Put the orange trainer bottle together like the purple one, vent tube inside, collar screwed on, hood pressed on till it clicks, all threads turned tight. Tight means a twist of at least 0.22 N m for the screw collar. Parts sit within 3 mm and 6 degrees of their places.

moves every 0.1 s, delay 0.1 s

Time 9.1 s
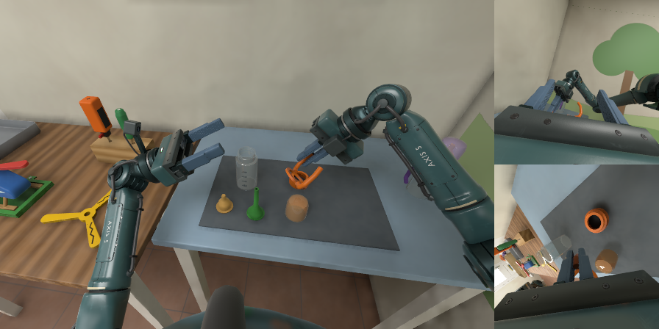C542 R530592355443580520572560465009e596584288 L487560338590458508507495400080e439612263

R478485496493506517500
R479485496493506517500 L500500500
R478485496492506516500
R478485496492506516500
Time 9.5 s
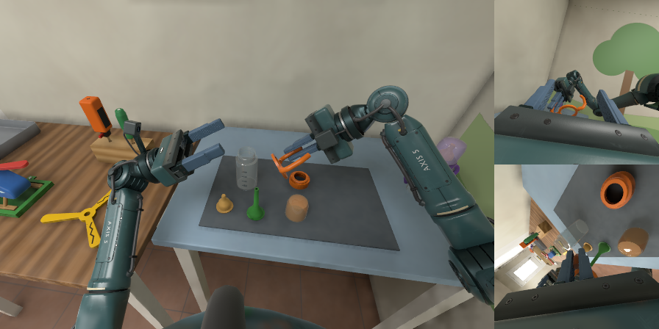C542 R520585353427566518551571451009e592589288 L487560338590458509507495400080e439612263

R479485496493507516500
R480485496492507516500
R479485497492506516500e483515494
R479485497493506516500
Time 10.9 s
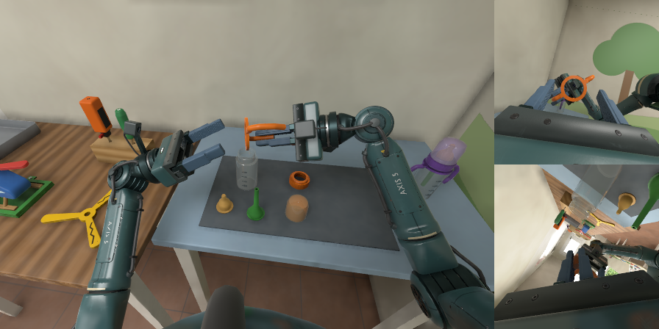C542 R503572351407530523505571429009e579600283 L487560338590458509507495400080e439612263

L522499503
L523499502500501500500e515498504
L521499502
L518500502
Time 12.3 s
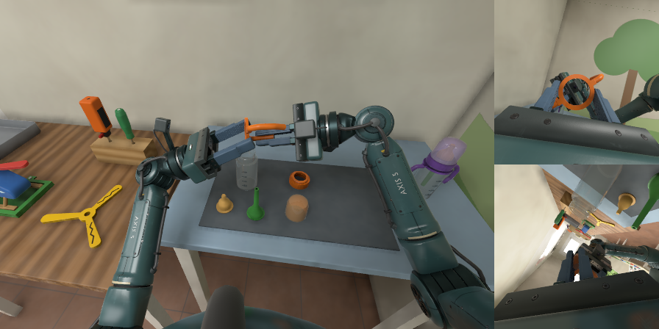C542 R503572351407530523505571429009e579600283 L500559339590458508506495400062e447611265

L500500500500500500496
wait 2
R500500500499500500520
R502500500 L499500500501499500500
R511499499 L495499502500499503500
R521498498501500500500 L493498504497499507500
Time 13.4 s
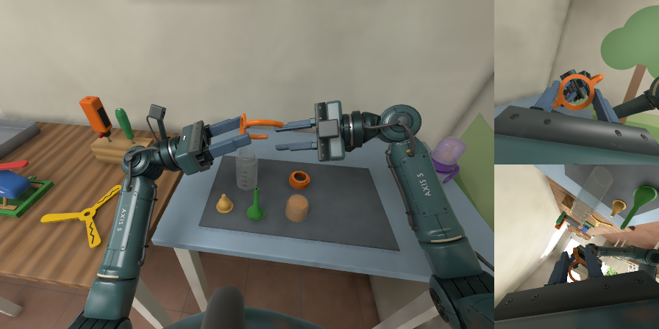C542 R515571349407530523505571429029e586599279 L499558342595473513511492401061e439609268

R532497491 L501499509495496517500
R522498494 L502500510494495517500
R511500497 L502502511494495516500e488485519
R504500499 L501503511495496516500e490483519
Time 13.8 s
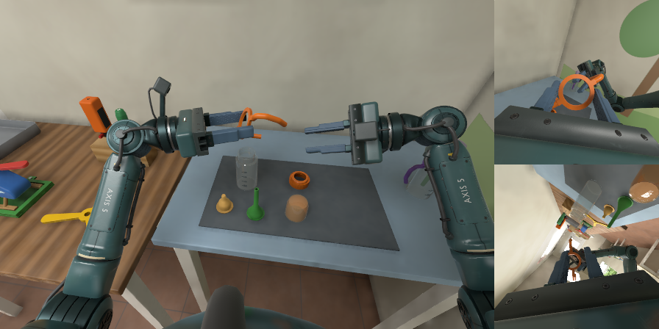C542 R529570345408530523505571429029e593599274 L500558346598499520520488403061e431604276

L501504511495496517500e490481520
L501504511494496517500
L501505511494496517500
L500505511495496517500
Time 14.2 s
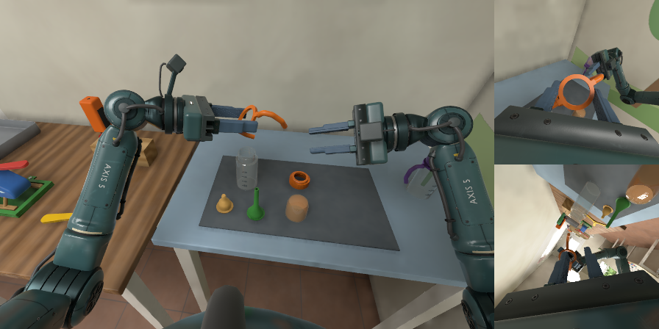C542 R530570345407530523505571429029e593599274 L500559350593525526530486406061e427596284

L500505510495496517500
L500506509495496517500
L500507509494496517500
L499507508494496516500
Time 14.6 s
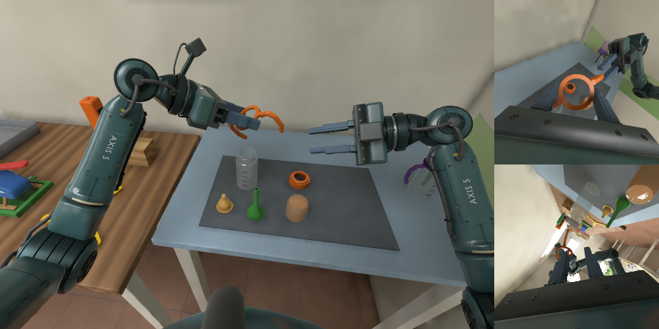C542 R530570345407530523505571429029e593599274 L500562355582550528539488409061e425585293

L499508507495496516500
L499508507495496517500e509479513
L498509506495496517500
L498510506495496517500
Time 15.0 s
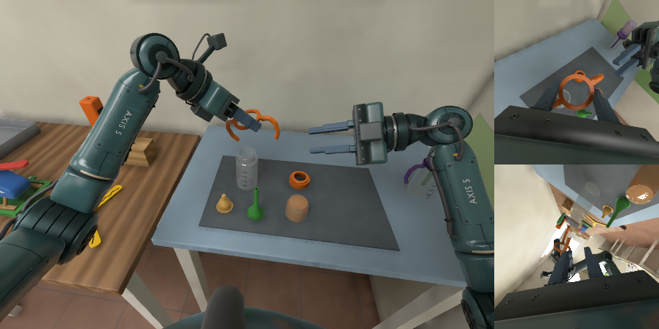C542 R530570345407530523505571429029e593599274 L500565359565571528548491412061e427575299

L498511505494496517500
L498510504494496516500
L498508503496497513500
L498506503498498509500
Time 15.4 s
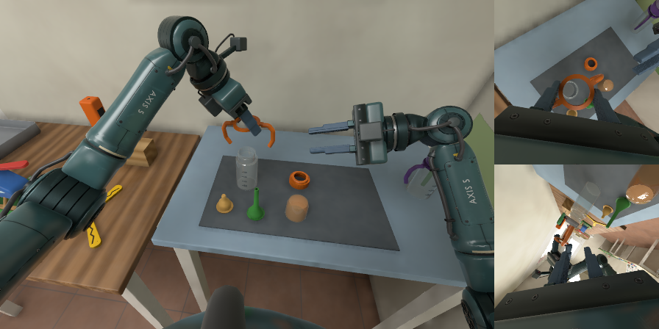C542 R530570345407530523505571429029e593599274 L499570361543587525555497416061e432566304

hold
L500501500499499501500
hold
L500500500500500500500
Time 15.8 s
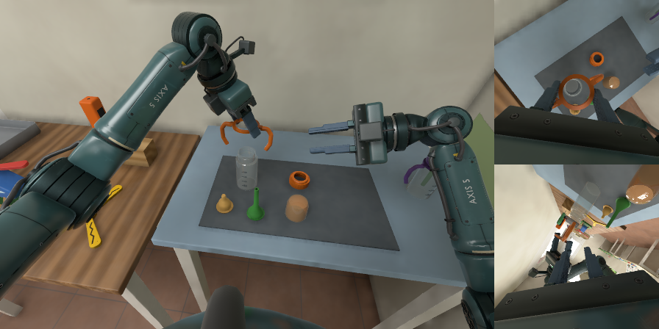C542 R530570345407530523505571429029e593599274 L498572362535590524557500418061e434563305

L500501500
L500506501
L501512502
L501518502500499500500
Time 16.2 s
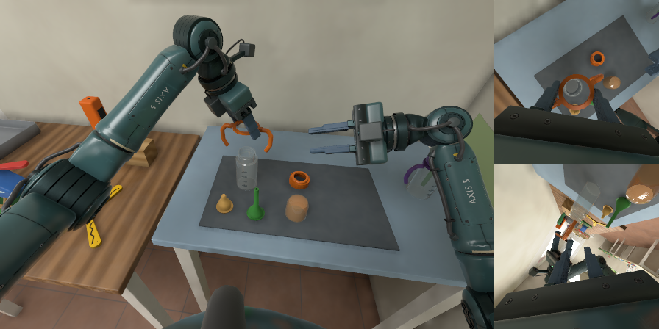C542 R530570345407530523505571429029e593599274 L498573362535591524557500418061e434564305

L500522501
L500525500
L500526500e500516494
L500523500
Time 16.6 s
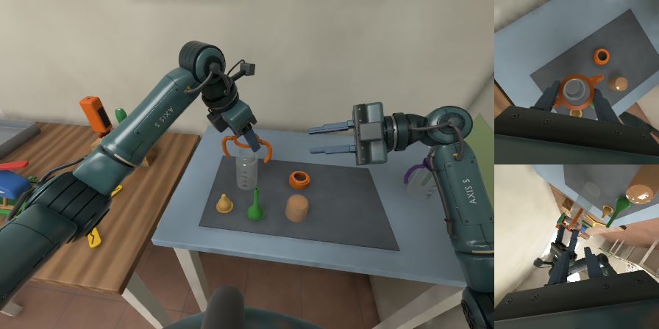C542 R530570345407530523505571429029e593599274 L498583362535591524557500418061e433569303

L500517500
L500509500
L500503500
hold
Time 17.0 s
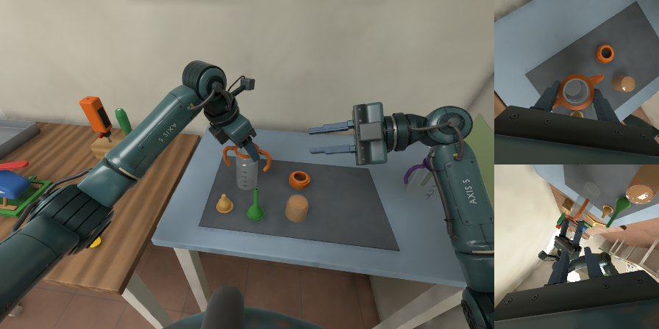C542 R530570345407530523505571429029e593599274 L498589363535590524557500418061e432573301

hold
L500502500
L500504501
L500508501
L500511500
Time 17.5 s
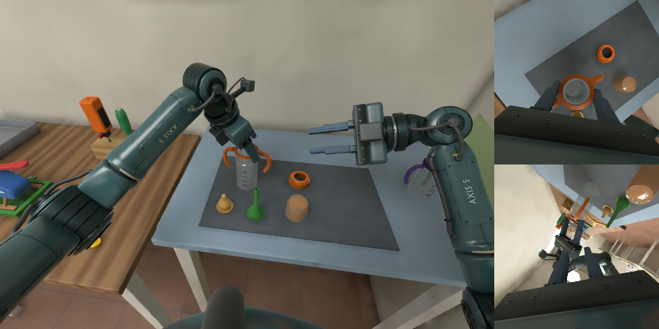C542 R530570345407530523505571429029e593599274 L498591363535590524557500418061e432574301

L500512500
L500511500
L500507500
hold
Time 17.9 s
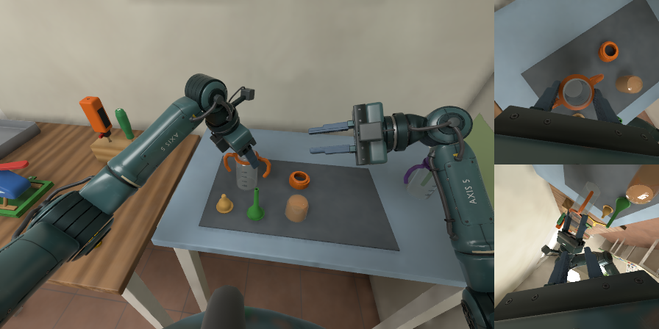C542 R530570345407530523505571429029e593599274 L498596363535591524557500418061e432576300

hold
L500499500500501500515
L500497500
L498487498
L496476495500499500500
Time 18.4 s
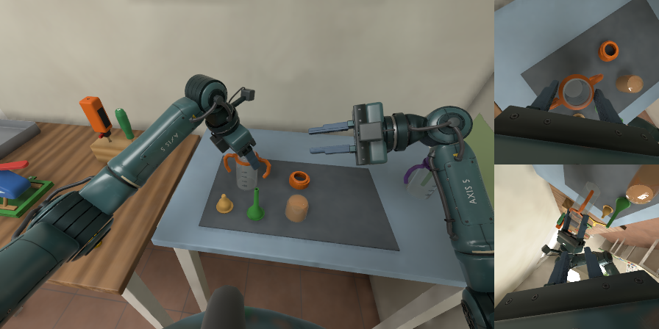C542 R530570345407530523505571429029e593599274 L498595363535591524557500418072e432576300

L497468486500497500500
L500468475500496500500e498497501
L503479462500495500500e492502498
L506494454500494501500e482501497
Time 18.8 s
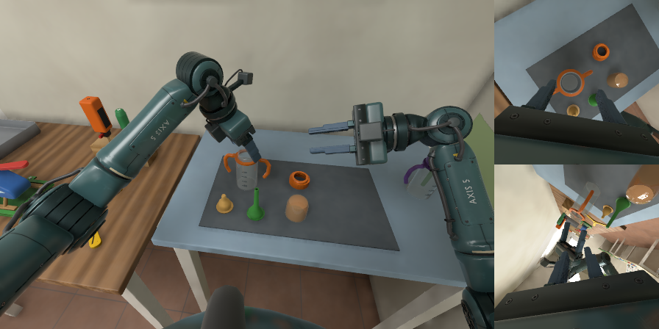C542 R530570345407530523505571429029e593599274 L497583357534590525560500420076e430573301

L506514454499493501500e480505494
L505528460499493500500
L504532473499495500500
L503526485499496500500
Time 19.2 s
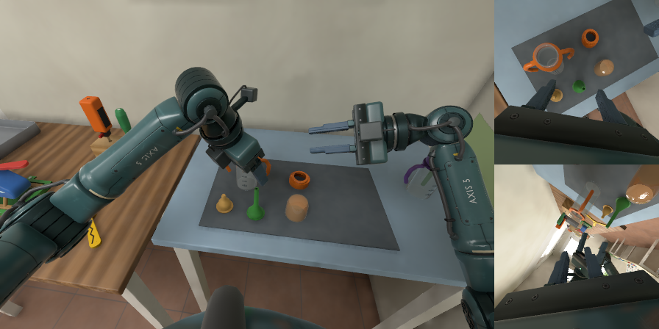C542 R530570345407530523505571429029e593599274 L500587338531591529567500426076e423576298

L501515493
L500506498
L500501500
hold
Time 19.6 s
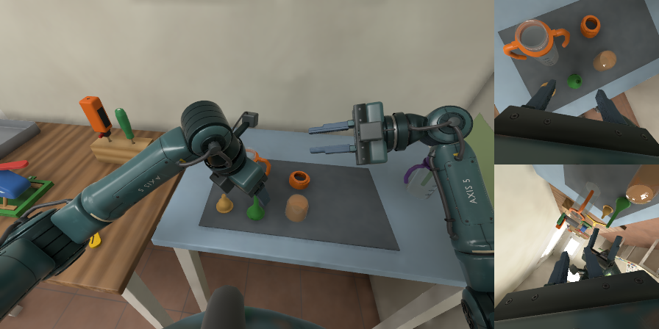C542 R530570345407530523505571429029e593599274 L500594334530591529570500429076e422581295

L501501500500500500460
L503506502500500500460
L505513505500500500460
L506516506500500500467
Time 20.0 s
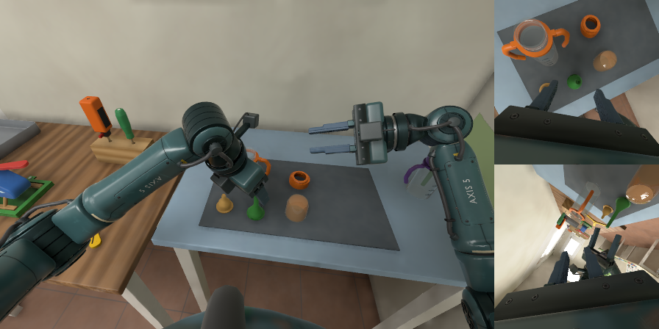C542 R530570345407530523505571429029e593599274 L501595334530591529570500428065e422581295

L506517505
L505515505
L504512505
L502508502
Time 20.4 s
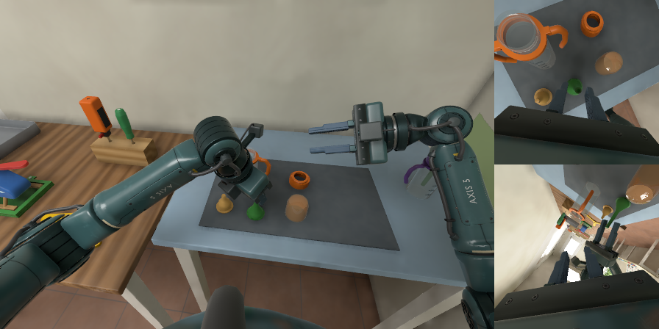C542 R530570345407530523505571429029e593599274 L503602336530591529570499428032e424583294

L501503500
hold
hold
R500500500500500500533 L500499500501501501477
hold
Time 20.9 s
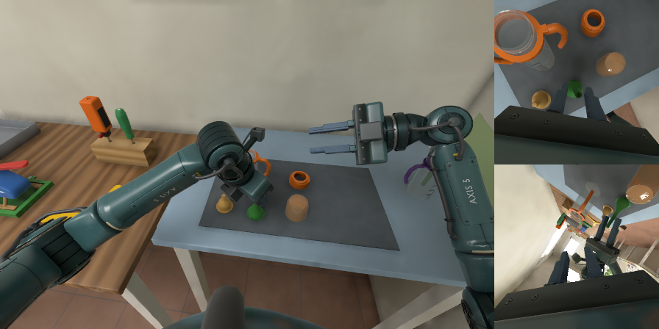C542 R530570345407530523505571429029e593599274 L504604337530591529570499428032e424584293

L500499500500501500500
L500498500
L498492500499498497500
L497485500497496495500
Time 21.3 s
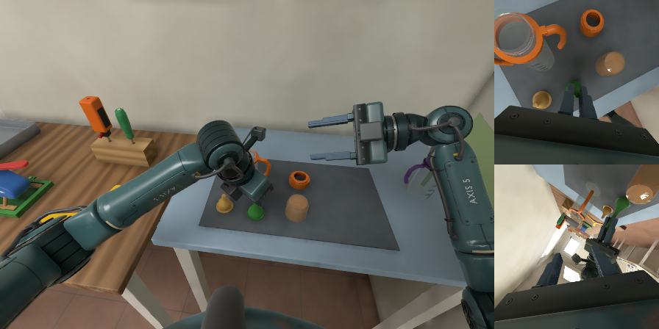C542 R530570345407530523505571429061e593599274 L504604337530591529569500427010e424584294

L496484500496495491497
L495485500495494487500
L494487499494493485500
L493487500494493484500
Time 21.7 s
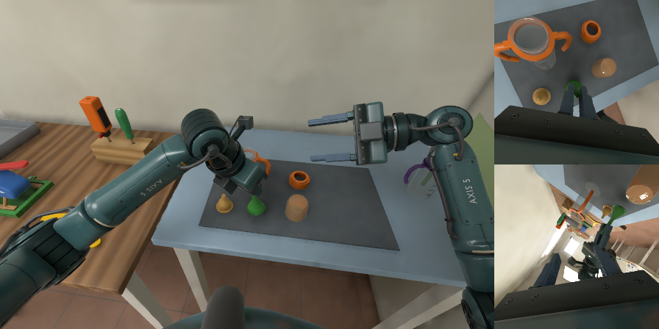C542 R530570345407530523505571429062e593599274 L502598337540588527573487433011e421584292

L494487500494493484500
L493487500494493484505
L493486500494493484500e493513486
L493486501494492484500e495513485
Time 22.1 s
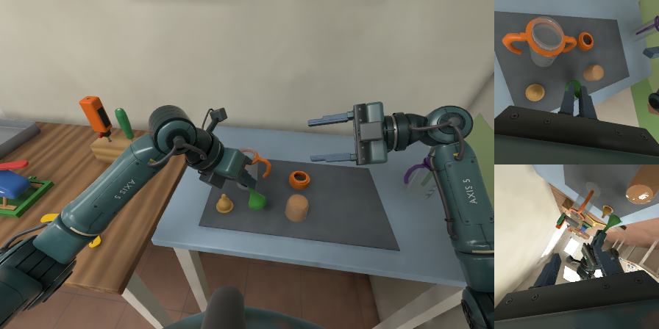C542 R530570345407530523505571429062e593599274 L499592337557578524574464443010e416589287

L493486501494492485500
R499500500501500500500 L493486500494493485500
R495499499504499501500 L493486500494493484500
R490496498508497502500 L492486501494493484500
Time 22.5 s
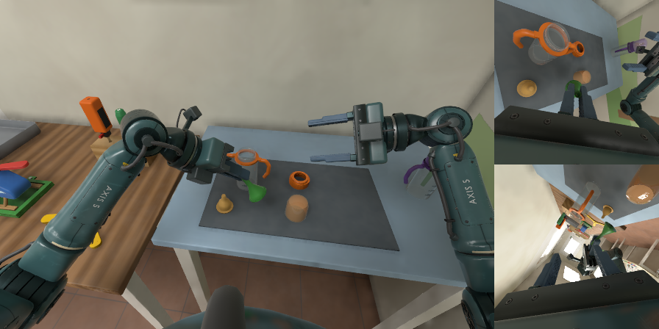C542 R529570345407530523505571430062e593599274 L496585337572565524568442456010e413594281

R485494497513496503500 L492486501494493485500
R482493496516495503500 L492486501494493485500
R480494496517495503500 L492485501494492484500
R480494496517495504500 L492485501494492484500
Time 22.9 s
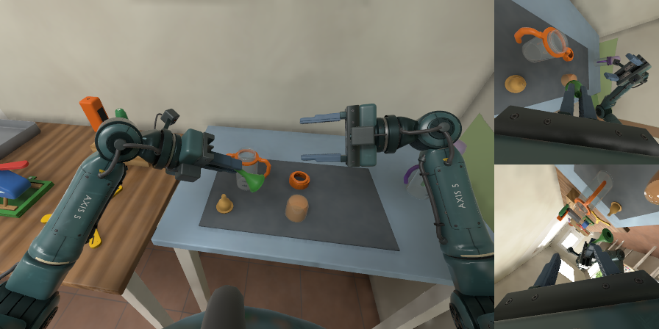C542 R524568344405523522506582444062e589601274 L493579337582550527556424468010e412599275

R481494496516494504500 L491485501495493484500
R481493496516494504500 L491485502495493484500
R481493496517495503500 L491486502494493485500
R481493495517495503500e481507502 L491486501494493485500
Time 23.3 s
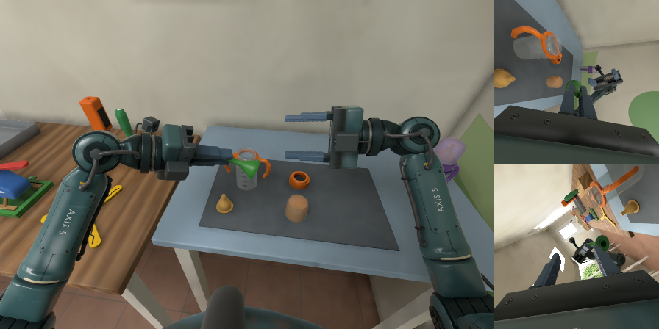C542 R515565342402512518505594466062e583604274 L489572337589531533539410481010e412603268

R481493495516495504500 L491485501494493484500
R482494496515495504500 L491485502494492484500
R486495497513496503500 L491486502494493485500e512511487
R490496497509497502500 L491487502495493486500
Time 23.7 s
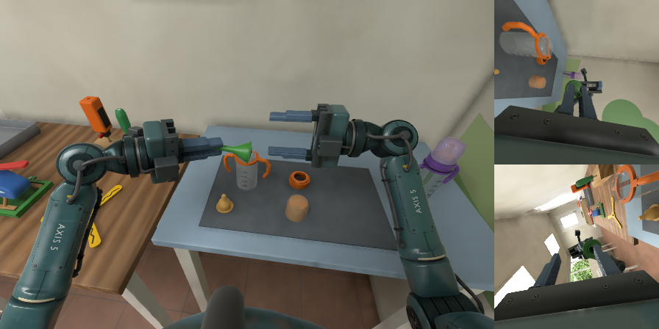C542 R507562340401503513502600491062e575607275 L485566338590514541518402493010e415608262

R495498498505499501500 L492489501496494488500
L494491501497496491500
R500500500500500500500 L497496501498498495500
hold
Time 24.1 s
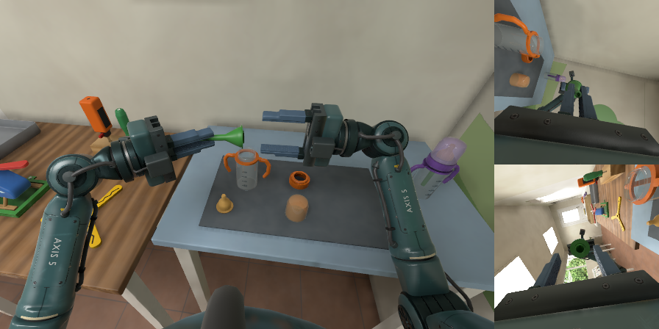C542 R504561339401500510500600500062e573607276 L482561339588501548501400501010e419611258

L500500500
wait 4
L501500500
hold
hold
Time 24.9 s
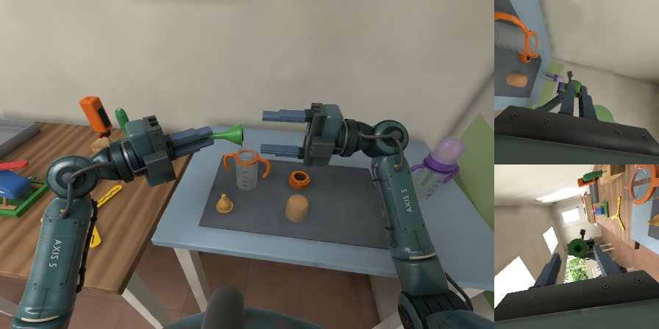C542 R504561339401500510500600499062e573607276 L482561339587500548499400501010e419611257

hold
R493500499
R486501499499500499500
R482501499
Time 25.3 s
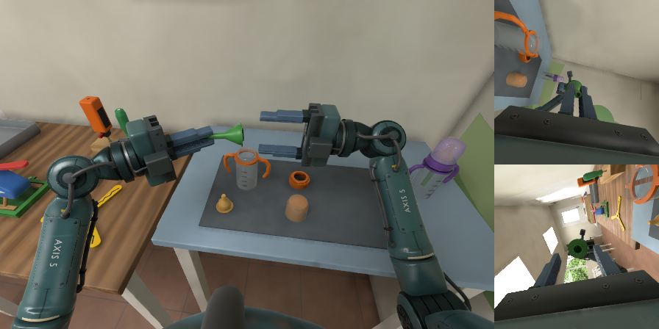C542 R502561339401500510500600499062e572607276 L482561339587500548499400501010e419611257

R482501499499499499500
R484501499
R487501499
R492500499
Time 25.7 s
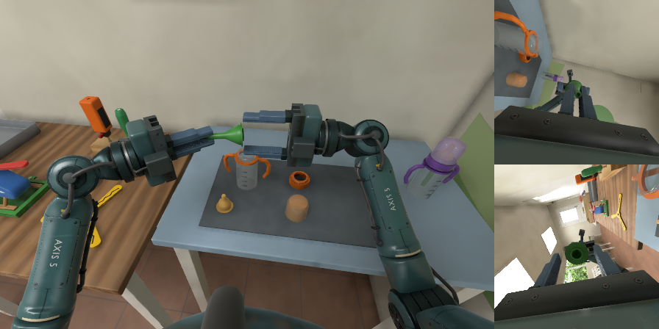C542 R495561339400501509501600498062e569607278 L482561339587500548499400501010e420611257

hold
R500500500
hold
R500500500499500500479
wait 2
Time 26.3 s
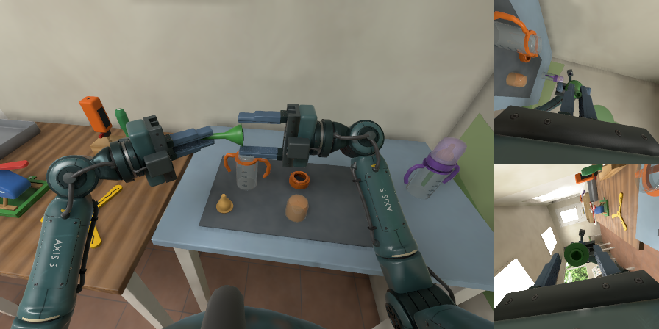C542 R494561338400501509501600498062e568607278 L482561339587500548499400501010e420611257

hold
hold
hold
R500500500500500500497
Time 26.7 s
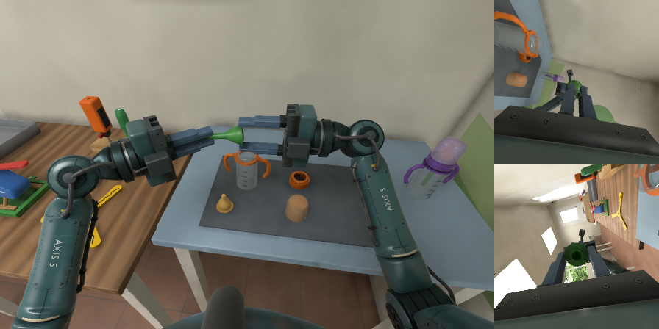C542 R494561338400501509501600497043e568607278 L482561339587500548499400501010e420611257

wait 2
L500500499501500501540
R501500500499500499500 L498500499501500501540
R505499502500499497500 L488500497500500500540
R507497503503498494500 L478500495499500500534
R505495503505497489500 L477501494500501504500
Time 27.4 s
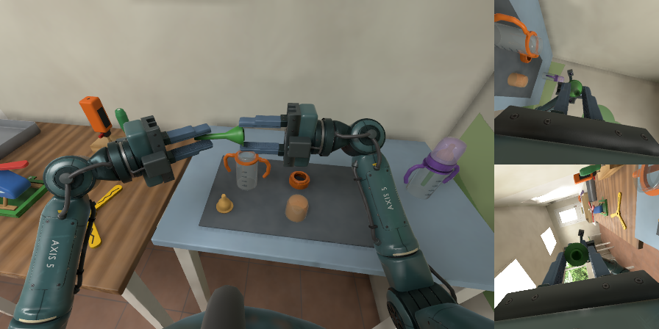C542 R495561339400503509503600497043e569606279 L480561338587500549500400501028e418611257

R501494503506496485500 L483503495502503509500
R500494504506495483500e506475528 L488503497502504514500
R500494505505495483500 L491504498502504517500
R500494505506495484500 L492504497503504517500
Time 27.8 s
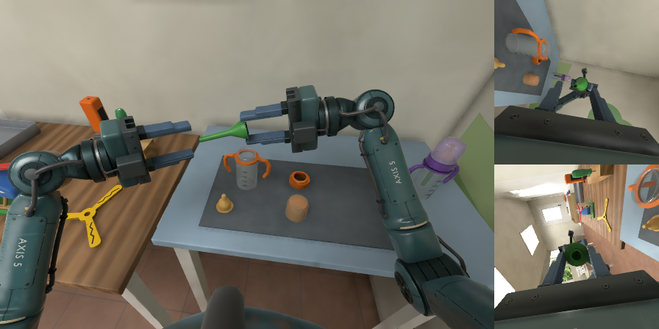C542 R496559340403523504523597506043e573598289 L472562336588510546512401499053e410607257

R500495506506495484500 L492504497503504517500
R499497507506496483500 L491504497502504518500
R499498508506496483500 L491504497502504518500
R500500508506495484500 L491504497503505518500e487483514
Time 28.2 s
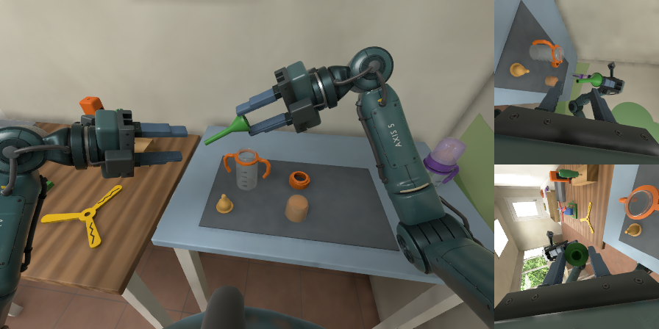C542 R496557343411546501546587516043e574585300 L468564335585532542537407494053e401600263

R500501509506495484500 L491504497503505518500
R499502510506496484500 L491504498502504517500
R499502511506496484500 L490504498502504517500
R500502511506495484500 L489504497503504518500
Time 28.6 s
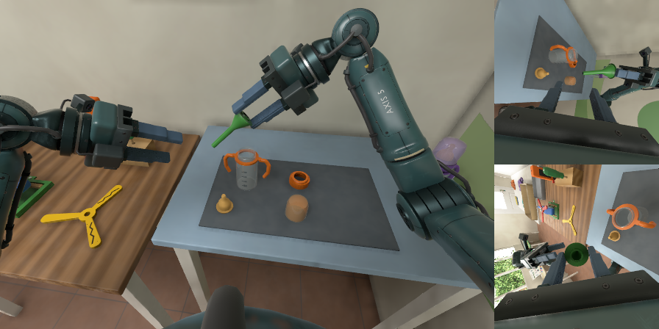C542 R496557347425566500564572527043e573574307 L464565334577552538560421487053e395592268

R500502512506495483500e497468512 L489503497503504518500
R500503511506496483500e500465511 L489503498502504517500
R501504511506496484500e499466509 L490503498502505517500
R502505511506496484500e496469507 L490503498502505518500
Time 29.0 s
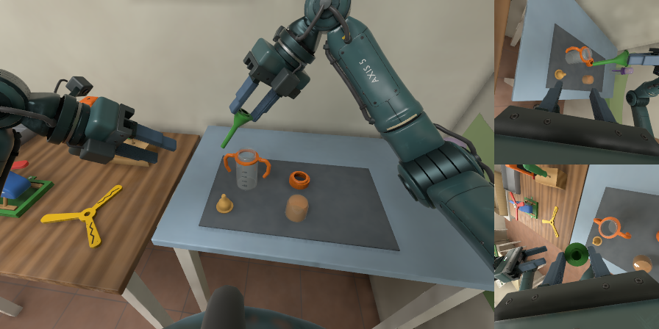C542 R496558352444583502577551538043e571560313 L459567333563569536577440480053e391584273

R502505510506496484500e494470506 L489503498503504518500
R501505510506495484500e491472505 L489502498503504518500e492480508
R501506510506495484500e489474504 L489502498503504517500e489475506
R501507510506496484500e487478503 L489502498502504517500e489473505
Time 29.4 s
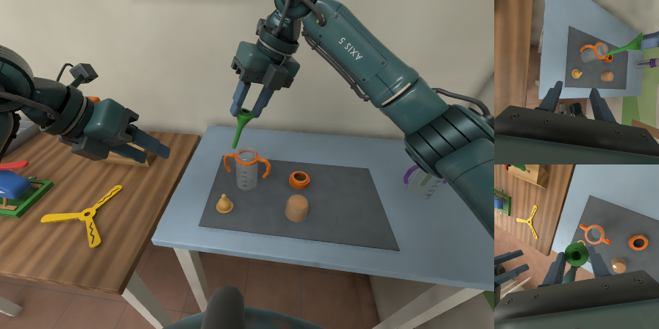C542 R496561357466594507584527546043e568547315 L455568332545582536589464473053e388576277

R502507509506496484500e487480502 L490502498502504516500e492476505
R501506507504496487500e489483501 L492501498502503513500e494480504
R501504505503498491500e493488500 L494500499502502510500e494484502
R500502502502499496500 L496500500e498492501
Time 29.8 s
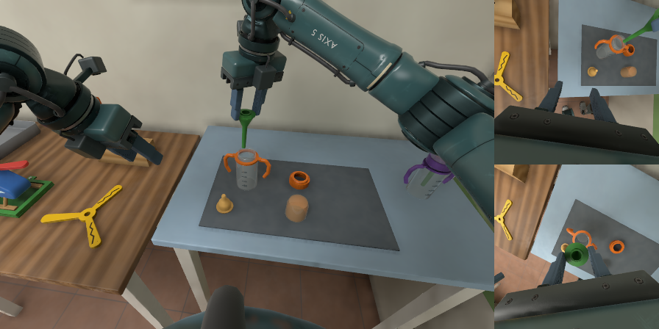C542 R497564361487598513585504553043e563538316 L450569331526589537593486467053e385565279

L499500500500501502500
hold
L500500500
hold
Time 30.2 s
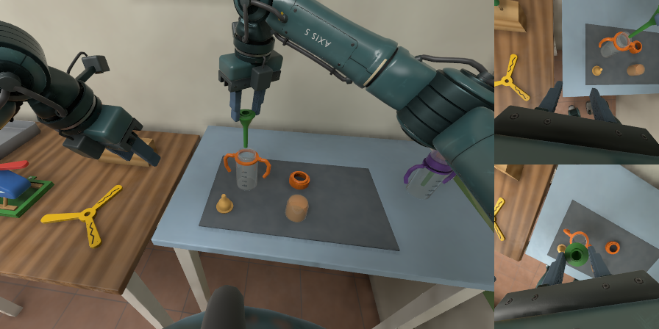C542 R497564361491599514584500554043e562537316 L449569331522590537594491466053e384563280

hold
R501514501
R502529502
R502540502
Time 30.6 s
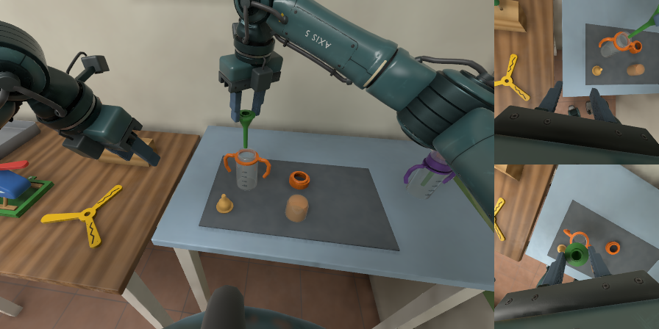C542 R497566362490598514584500554043e562538316 L449569331522590537593491466053e384563280

R501543501
R501539500
R501530500
R500520500
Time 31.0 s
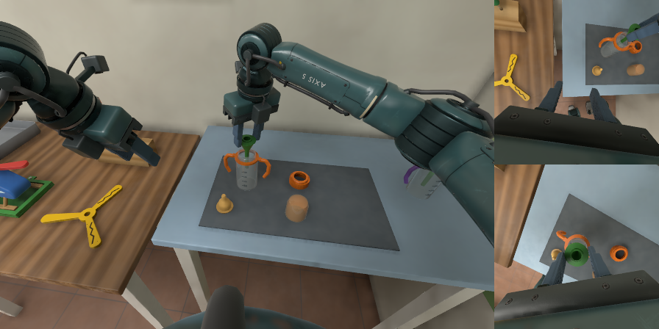C542 R498584362490599514584500554043e565547316 L449569331522590537594491466053e384563280

R499513500
R500506500
hold
R500502501500500499500
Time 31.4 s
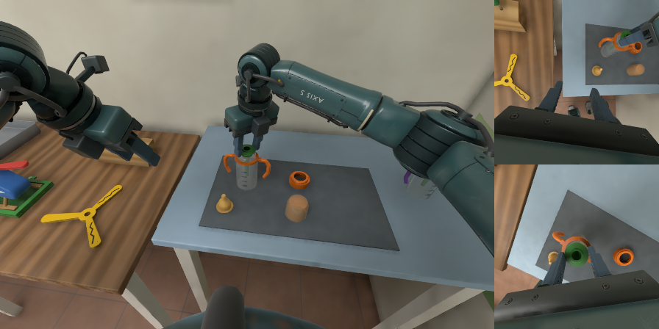C542 R498590362490598514584501554043e566550316 L449569331522590538594491466053e384563280

hold
hold
R501501500500501500531 L510511502e501496502
R502499500 L521523504500500501500e505500506
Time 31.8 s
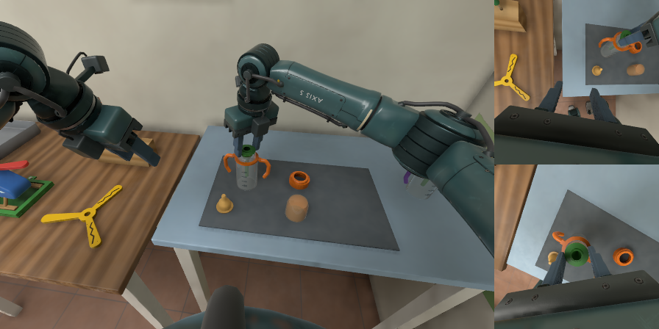C542 R498590362491599514584500554043e566550316 L449569331522590537594491466053e384563280

R507492496500497499500 L529532506501501503500
R515483491500492499500 L534537507501501503500
R526479485500486499500 L536540507500500503500
R534482481499483498500 L537541507500500503500
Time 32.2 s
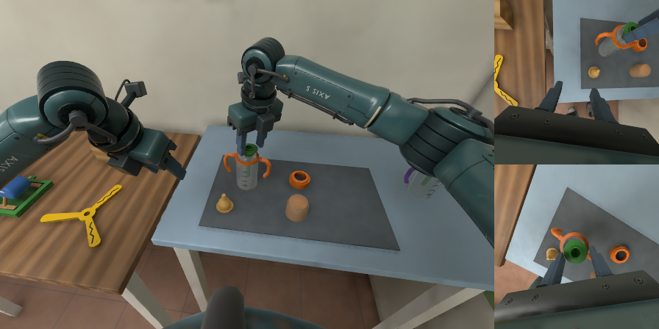C542 R501586360490599514581500558051e569548315 L461582333520590538593494465053e390566284

R531487483499485498500 L536541507501501503500
R522491488499489499500 L534539506501501502500
R512495494500494499500 L528532505501500502500
R504498498 L520523504
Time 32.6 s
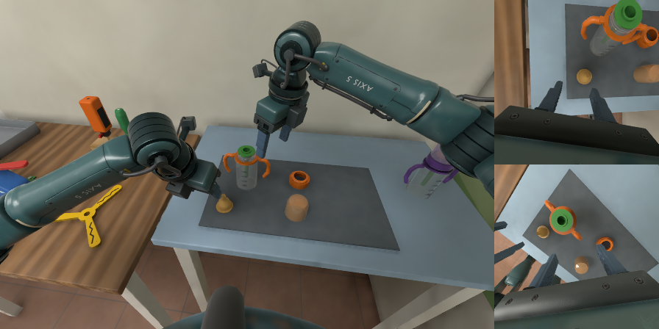C542 R513580353490599511567499574074e581547312 L476600336516591538593498464053e401574289

L510511502
L503503500500501500500
hold
L500500500500500500500
